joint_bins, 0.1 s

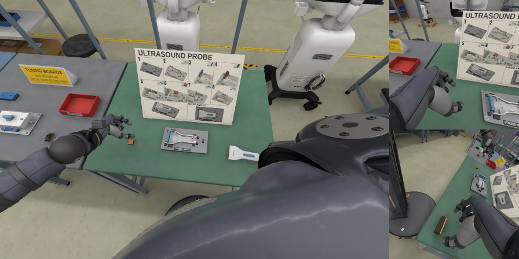R joints 45 109 -117 123 155 -22 -117, 122 -360 61, -18 12 -98, 57 82 0, 43, tips 15 7 124, 15 86 126, 6 44 75, -10 40 66, -22 39 60. L joints 55 47 -85 114 30 -38 90, 486 43 125, -7 -57 -82, -99 11 0, 24, tips 15 -20 125, 15 -74 125, 6 -43 74, -10 -40 66, -22 -39 60. Torso joints 832. Base. Head -28 61. Camera 108 -31 665, 42 -23 -88, -47 -88 0

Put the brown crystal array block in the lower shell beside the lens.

133 127 121 127 126 129 128 104 128 130 128 128 127 128 128 128 128 128 128 128 128 128 128 128 128 128 128 128 128 128 63 128 128 128 128 128 128 128 128 128 128 128 128 128 128 128 128 128 128 128 128 128
